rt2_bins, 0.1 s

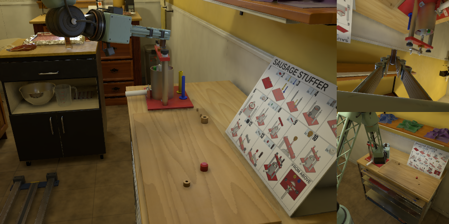R 803 121 1190, 84 50 -21, -51 86 -2, 23. Base. Camera 656 -946 1378, 14 90 -41, 99 -16 -1

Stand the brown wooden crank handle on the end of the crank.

0 130 146 134 135 120 138 230 128 128 128
